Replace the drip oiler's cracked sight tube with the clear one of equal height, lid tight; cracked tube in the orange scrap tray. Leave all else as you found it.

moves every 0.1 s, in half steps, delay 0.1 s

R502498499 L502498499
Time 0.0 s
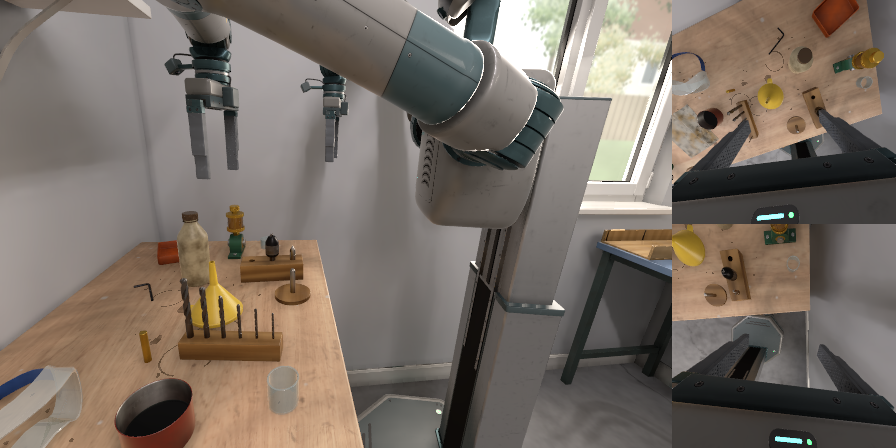C518 R498527491500600500508500600128e547414543 L439529412500600500508500600128e467463331

B499500497
B496500488
B492500476
R506498500 B488499465
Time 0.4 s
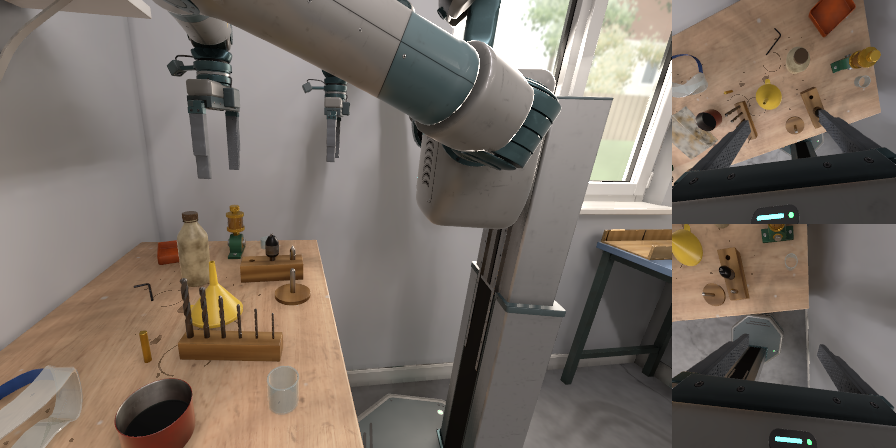C518 R500527493500600500511500599128e550414544 L440529415500600500511500599128e466463333

B485499455
L507496502 B482499446
B479500437
B477500431
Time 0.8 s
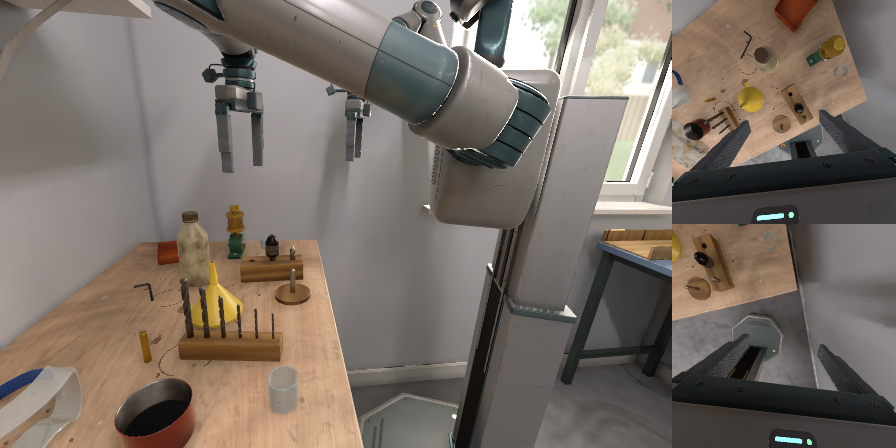C518 R516527503500600500523500597128e573413547 L446529433500600500523500597128e462463349

B476500427
B475500425
B475500424
B476500424
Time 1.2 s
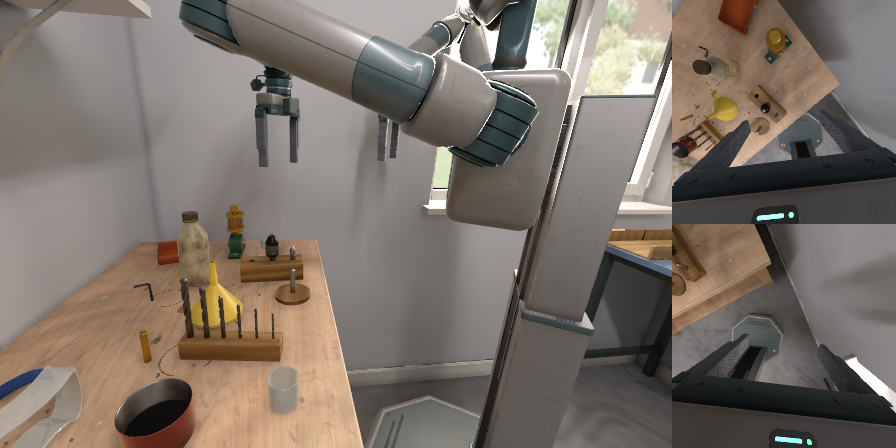C518 R550527516500600500546500589128e611414545 L465529465500600500546500589128e459463377

B477500427
B478500433
B480500440
B482500447
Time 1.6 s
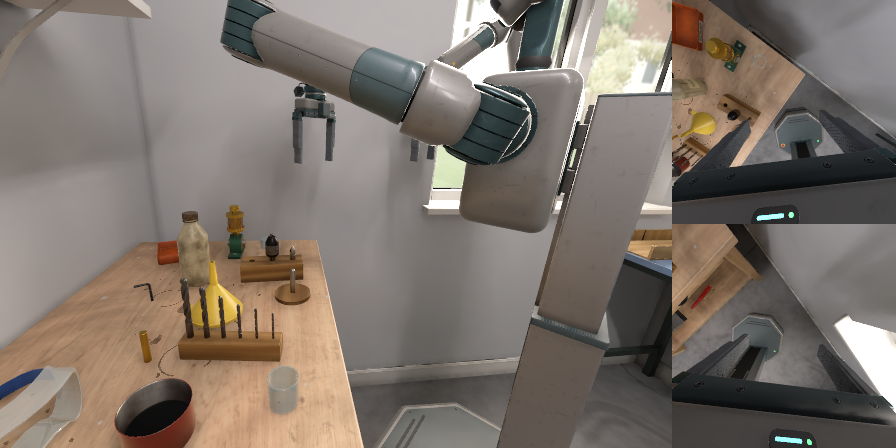C518 R581527520500600500564500577128e647414535 L487529489500600500564500576128e462463405

B486499456
B489499467
B493500479
B497500491
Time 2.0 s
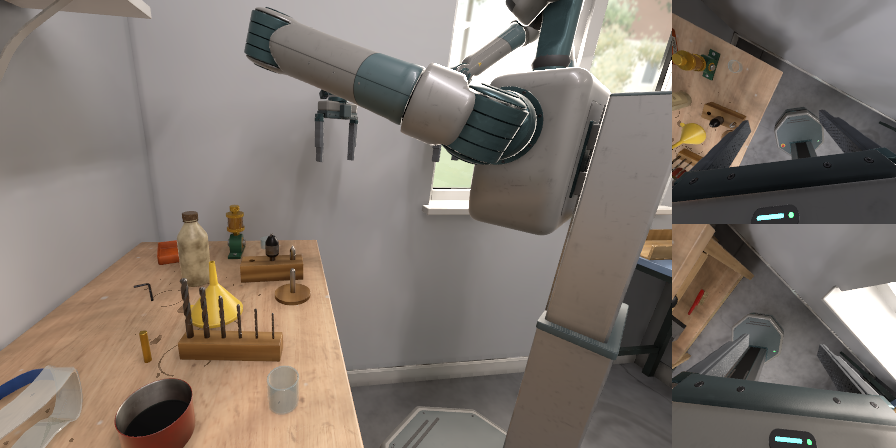C518 R599527519500600500573500568128e669414525 L502529500500600500573500568128e467463421

hold
hold
hold
hold
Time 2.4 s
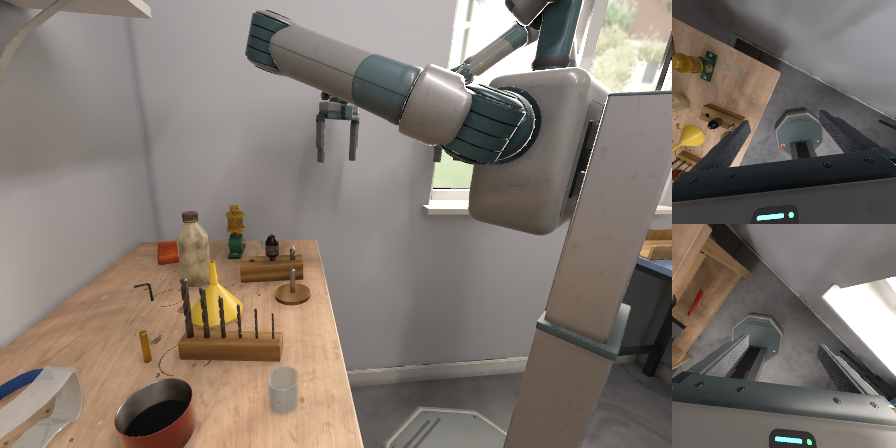C518 R599527519500600500574500567128e671414524 L502529501500600500574500567128e468463423

hold
hold
hold
hold
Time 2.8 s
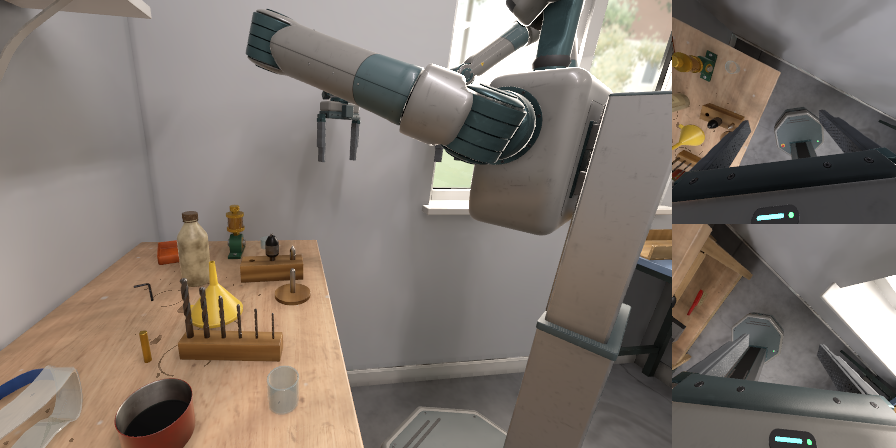C518 R600527519500600500574500567128e671414524 L503529501500600500574500567128e468463423

E505499
E523496
E553491
R502498497 E587485
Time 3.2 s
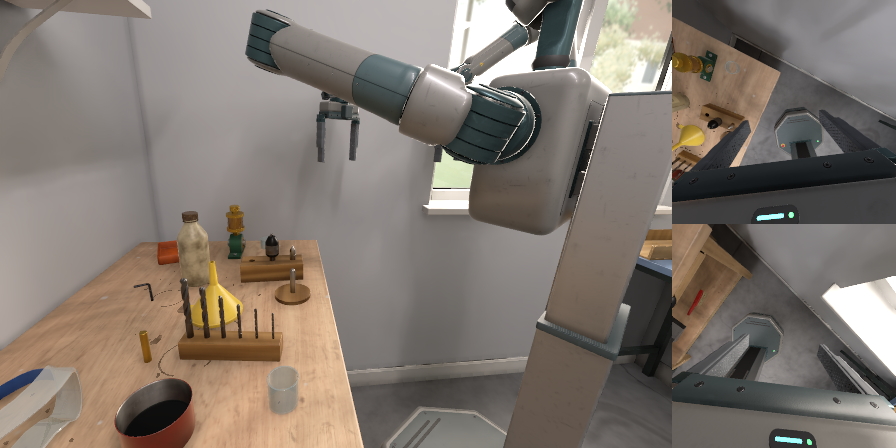C518 R599527519500600500574500567128e671414524 L503529501500600500574500567128e468463423

E615480
E634477
E640476
E632477
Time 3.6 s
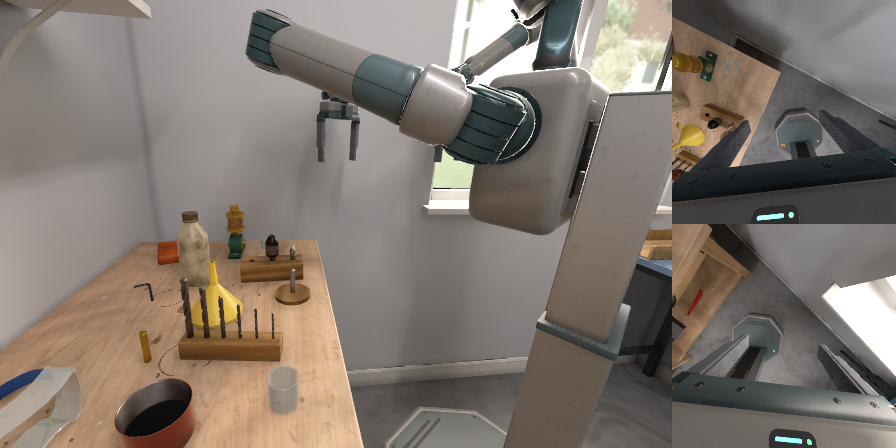C518 R599527519500600500574500567128e671414524 L503529501500600500574500567128e468463423

E612480
E582486
hold
hold
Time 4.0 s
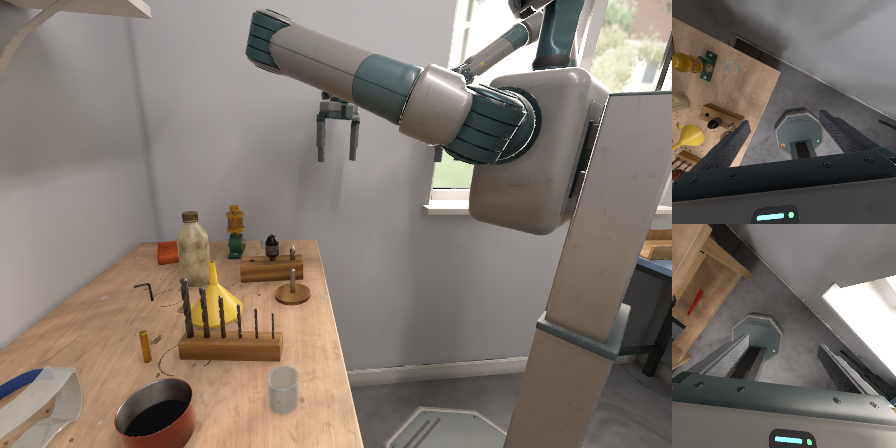C518 R599527519500600500574500567128e671414524 L503529501500600500574500567128e468463423

hold
hold
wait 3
L476506492
L450514486
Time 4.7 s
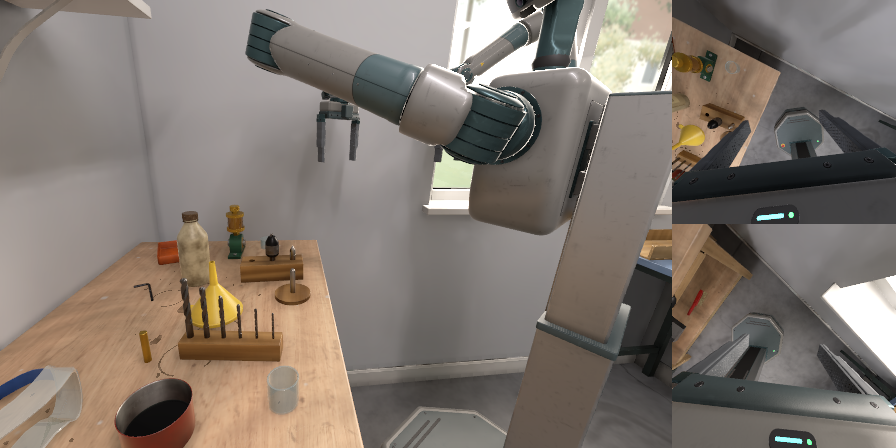C518 R599527519500600500574500567128e671414524 L503529501500600500574500567128e468463423

L416526478
L394534472500502500500
L380540467
L374542467e472536448
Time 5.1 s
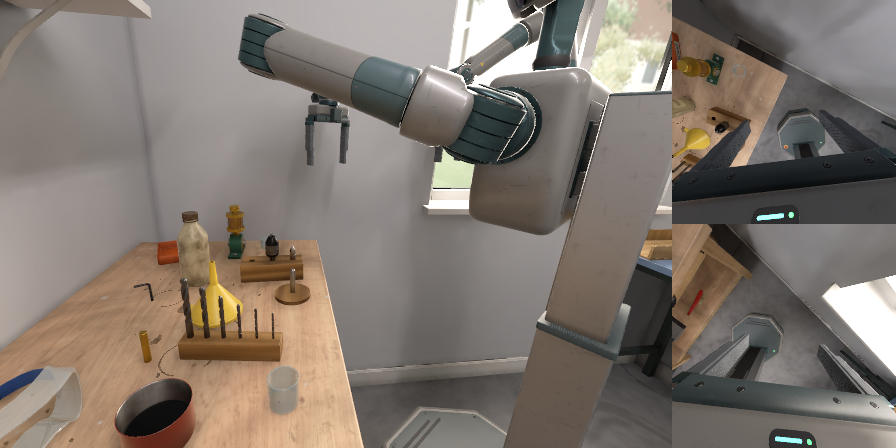C518 R599527519500600500574500567128e671414524 L492532498500600500574500567128e465467418

L372542467
L374542469
L374544467500502502500
L374546467
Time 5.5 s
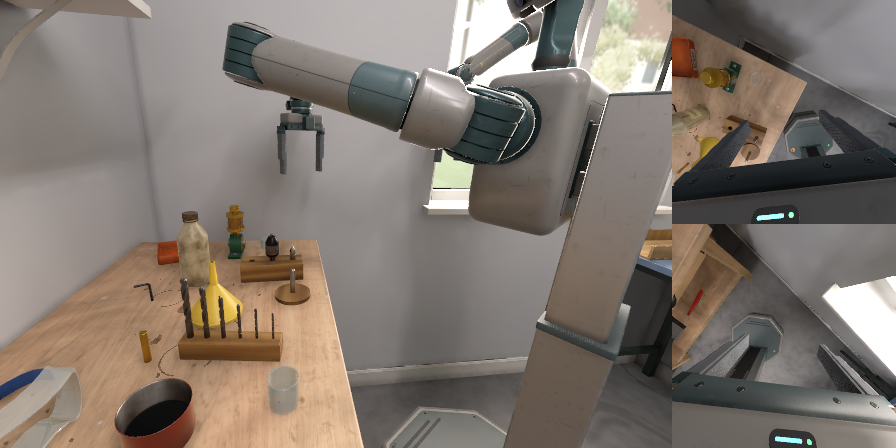C518 R599527519500600500574500567128e671414524 L472539494501600500575500567128e460473409

L372546467
L374548467
L374548469502502502500
L376550469e492534492
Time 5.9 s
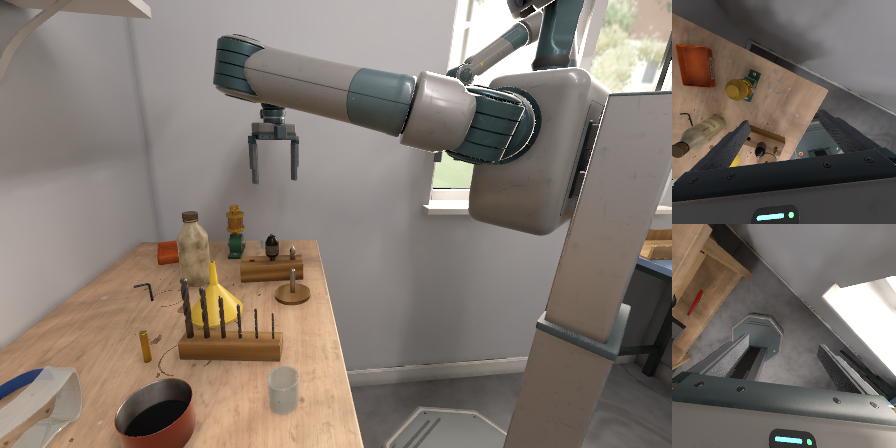C518 R599527519500600500574500567128e671414524 L451547489501600500575500566128e457480404

L378552469e494532502
L382556469500502502500
L402562476
L428570482
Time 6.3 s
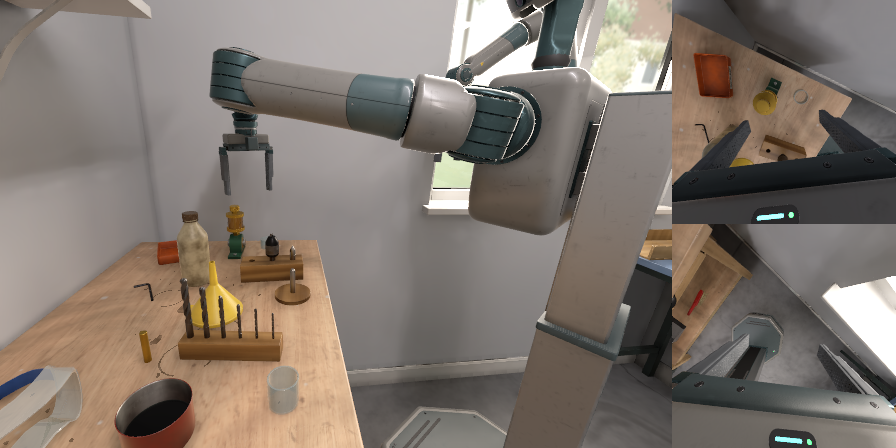C518 R599527519500600500574500567128e671413524 L431556484501600500576499565128e456485403

L458568490
L480562494
L494540496
L500520498
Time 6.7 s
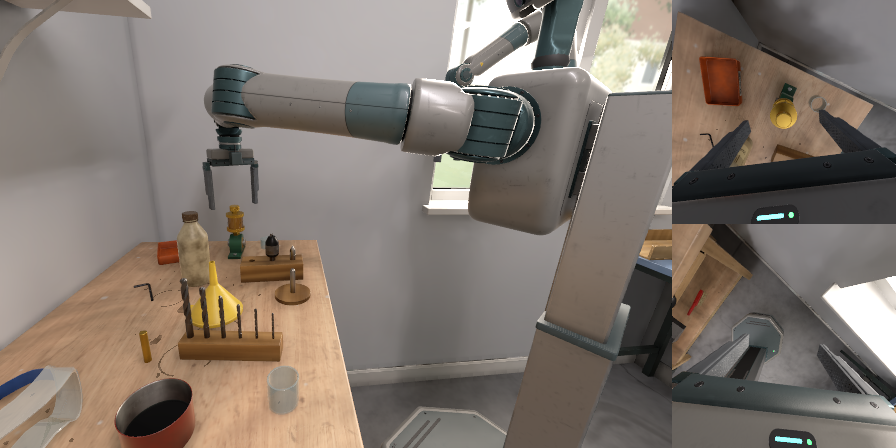C518 R599527519500600500574500567128e671413524 L422567482501600500576499565128e456492404

hold
hold
hold
hold
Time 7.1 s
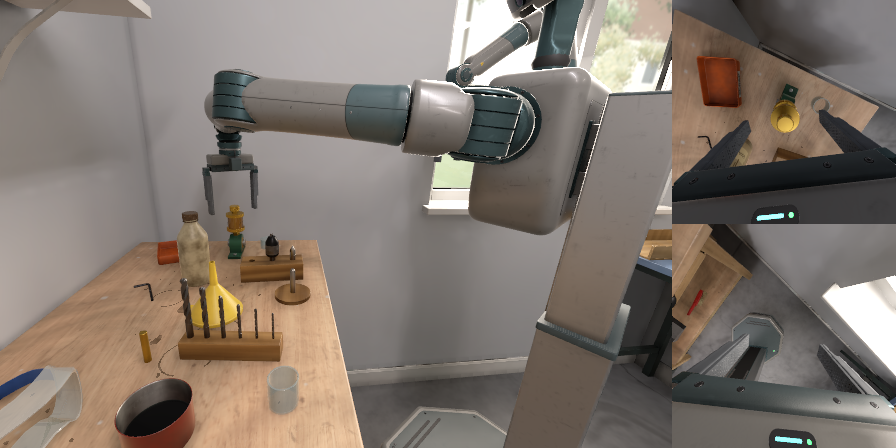C518 R599527519500600500574500567128e671413524 L422570482500600500576500565128e456493404

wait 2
L504496498
L506496498
hold
L504496498
hold
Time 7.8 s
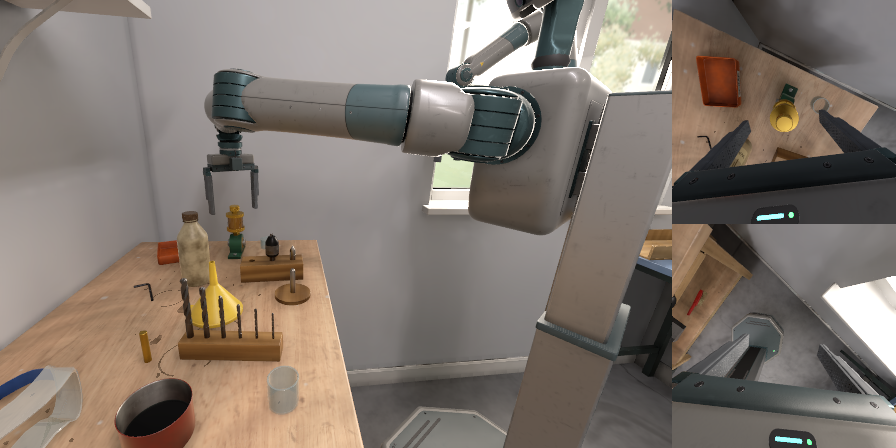C518 R599527519500600500574500567128e671413524 L422569482500600500576500565128e456493404

hold
L502500500500500500460
L502502500500500500460
L502502500500500500460
L502500500500492500460
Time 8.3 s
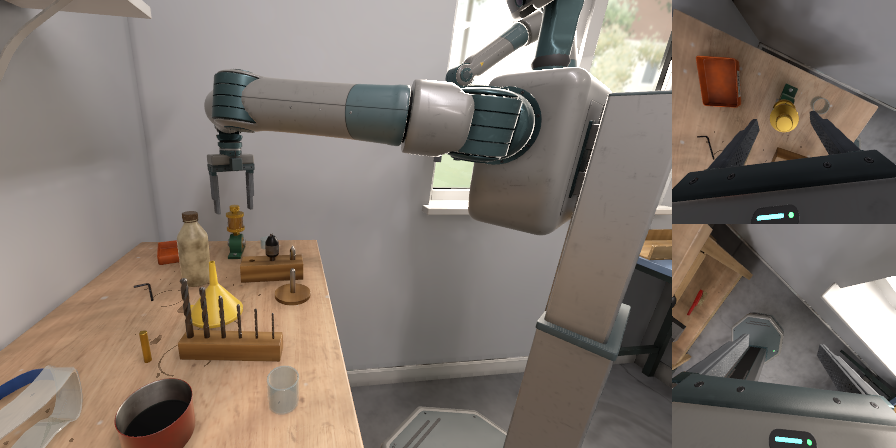C518 R599527519500600500574500567128e671413524 L422570482500600500576500565088e456493404

L502498500500454500460
L502498500500410500460
L502498498500376500460
L502496498500360502490e502492506
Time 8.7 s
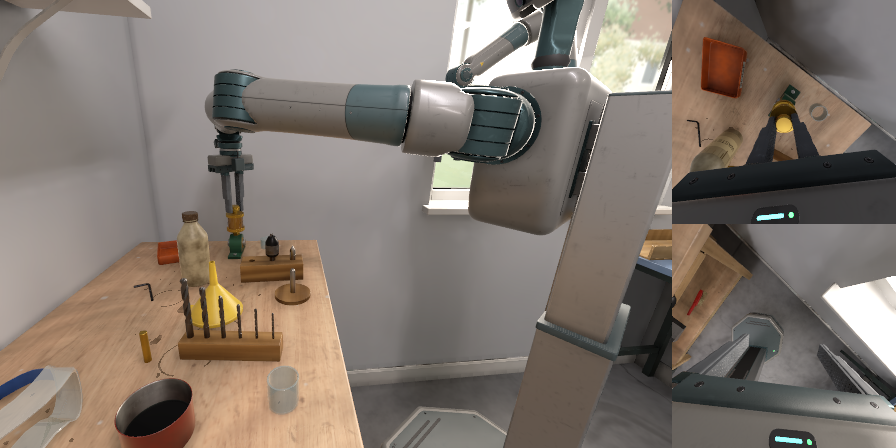C518 R599527519500600500574500567128e671413524 L422570482500600500555500584029e456493404

L502496498500354502490
L502496498500350500490
L502496498500350500500
L502496498500350500500e502492512
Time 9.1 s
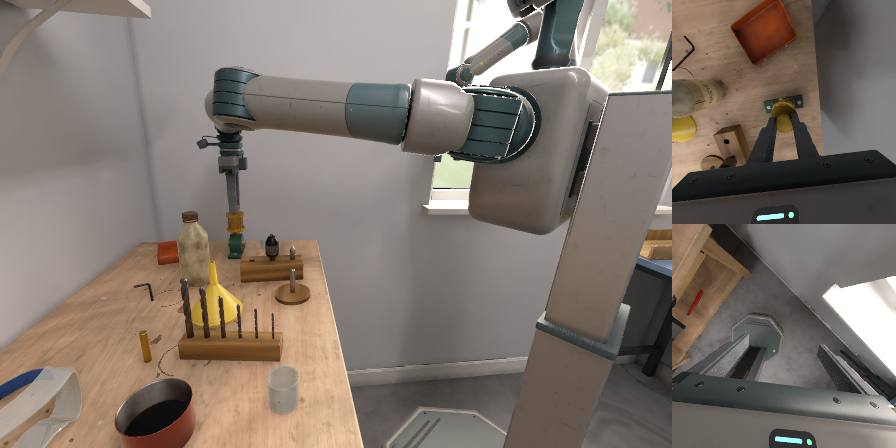C518 R599527519500600500574500567128e671413524 L422570482500600500478500598028e456492404

L502496498500350500500
L502496498500350500500
L502496498500350500500
L502496498500350500500
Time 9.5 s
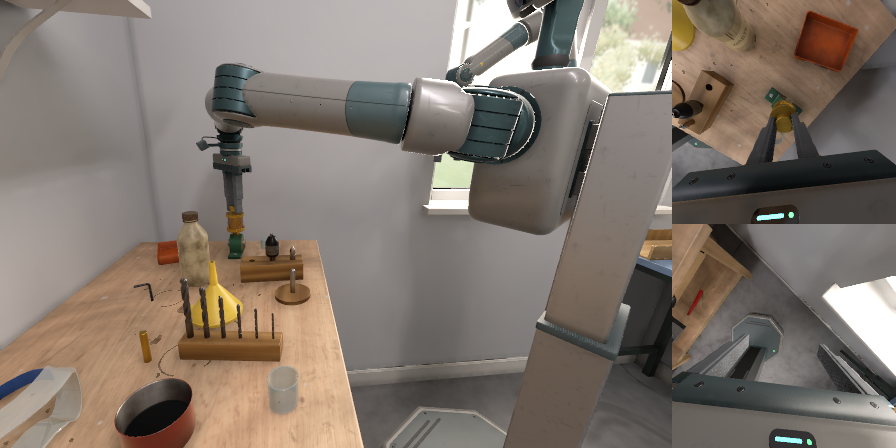C518 R599527519500600500574500567128e671413524 L422570482500600500419500559028e456490404

L502496498500350500500e504490510
L502496498500350500500
L502496498500350500500
L502496498500350500500
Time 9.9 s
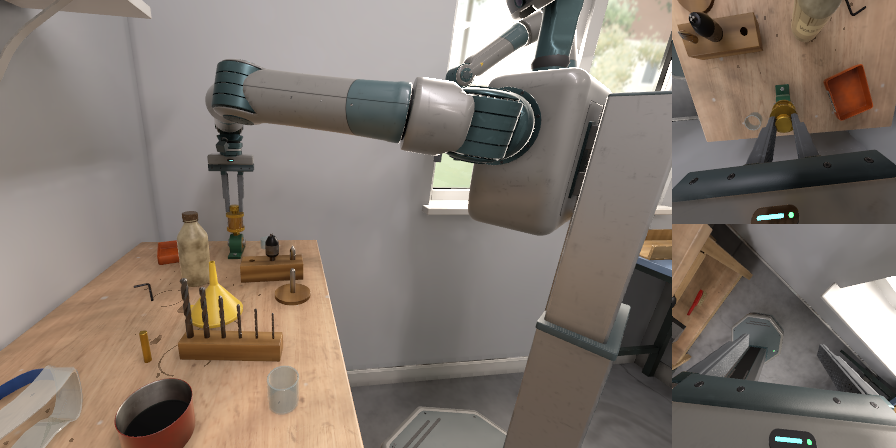C518 R599527519500600500574500567128e671414524 L422570482500600500404500471028e456489405

L502496498500350500500
L502496498500350500500e504490512
L504496498500350500500
L504496498500350500500
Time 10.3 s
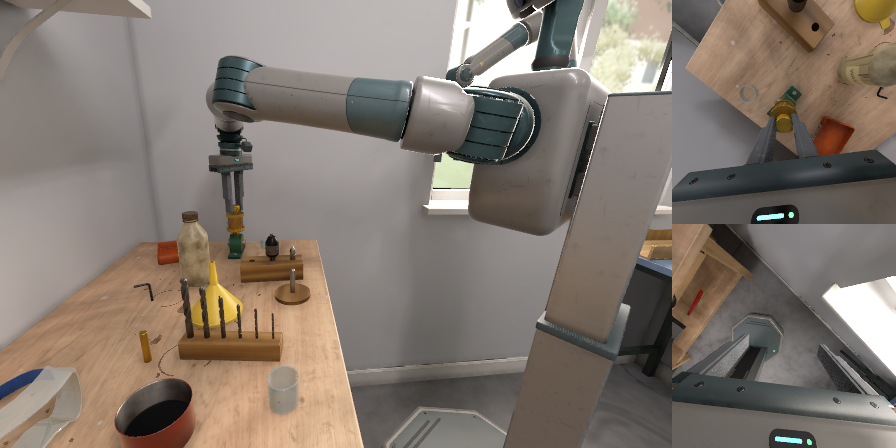C518 R599527519500600500574500567128e671414524 L422570482500600500457500410028e457488405

L504496498502350500500
L504496498502350500500e502490510
L504496498502350500500
L504496498502350500500
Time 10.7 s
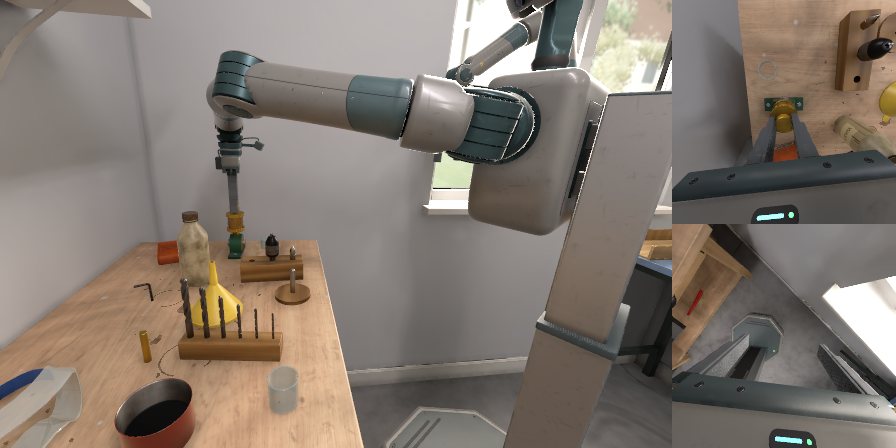C518 R599527519500600500574500567128e671414524 L422570482500600500537500407028e457486406

L504496498502350500500
L502496498502350500500e504486512
L502496498500352500500
L502496498500358500500
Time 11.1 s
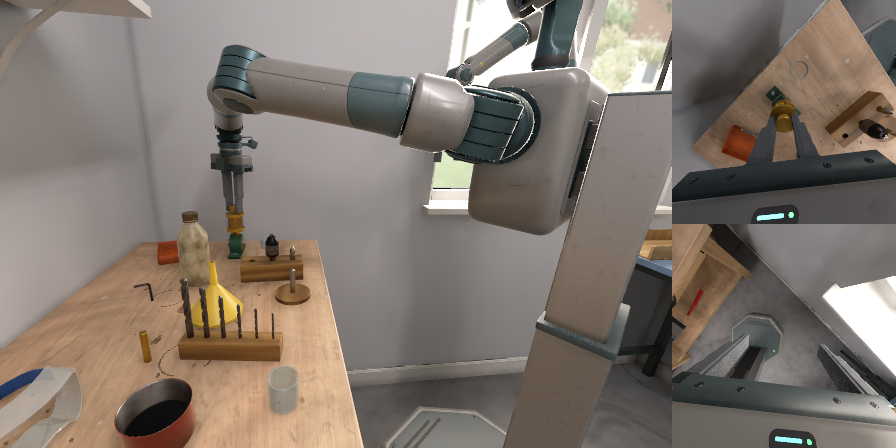C518 R599527519500600500574500567128e671414524 L422570482500600500593500464028e457483406

L502496498500396500500
hold
hold
hold
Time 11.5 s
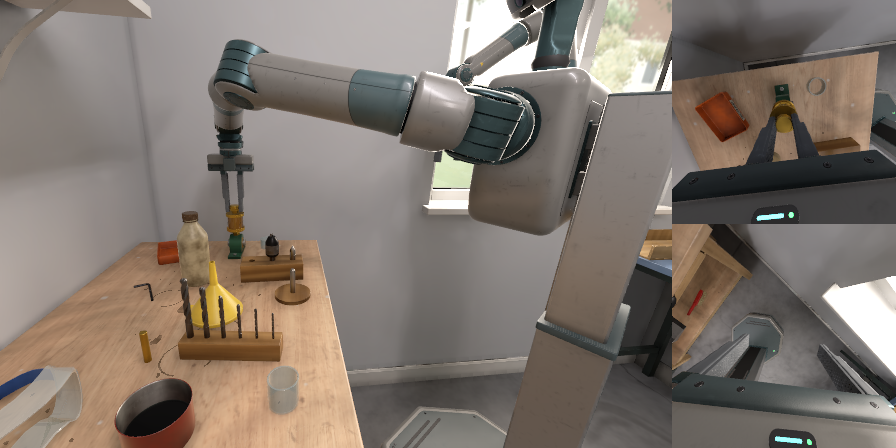C518 R599527519500600500574500567128e671414524 L422570482500600500599500517028e458481407

hold
L502496498500498500500
hold
hold
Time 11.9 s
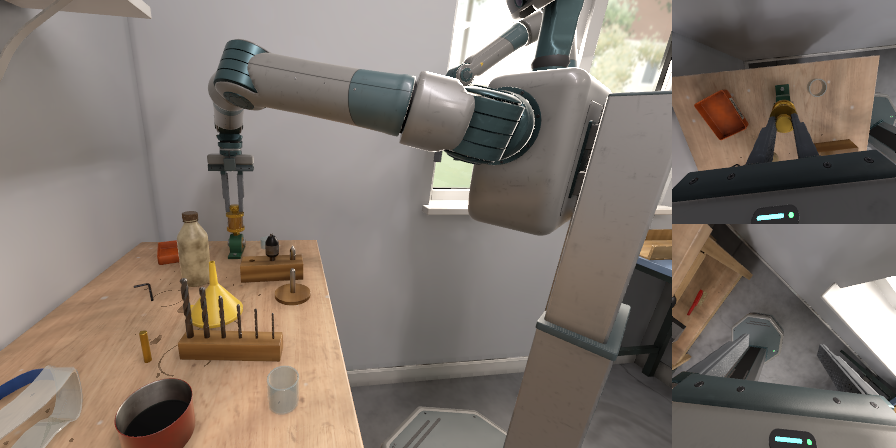C518 R599527519500600500574500567128e671414524 L422570482500600500598500519028e458481407

L502498498500546500512
L502498498500592500500
L504498498500630500500
L504498500500644500500
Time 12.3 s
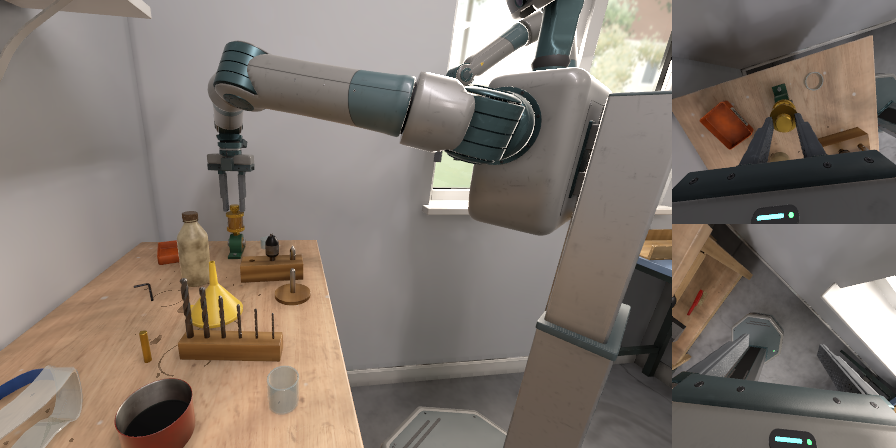C518 R599527519500600500574500567128e671414524 L422570482500600500600500491040e458482407

L504498500500650502500
L502498500500650500500e500514502
L502498500502652500500
L502496498500652500500
